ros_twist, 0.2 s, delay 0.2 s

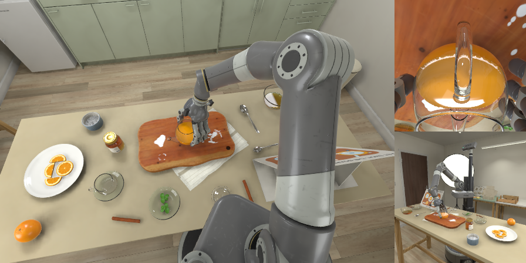R 380 434 69, -32 14 -94, -41 -91 0, 116, tips 0 -70 176, 30 69 178, 0 69 178, -30 69 178. Base. Head 28 60. Camera -1 188 827, 45 24 -86, 47 -88 0

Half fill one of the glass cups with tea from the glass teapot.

twist: {linear: {x: 0.000, y: 0.000, z: 0.000}, angular: {x: 0.00, y: 0.00, z: 0.00}}
gripper: {position: 0.124}
thumb: {thumb_x: 0.000, thumb_y: -0.027, thumb_z: 0.000}
index: {index_x: 0.000, index_y: -0.033, index_z: 0.000}
middle: {middle_x: 0.000, middle_y: 0.026, middle_z: 0.000}
ring: {ring_x: 0.000, ring_y: 0.003, ring_z: 0.000}
cmd_vel: {linear: {x: 0.000, y: 0.000}, angular: {z: 0.00}}
head: {pan: 0.00, tilt: 0.00}
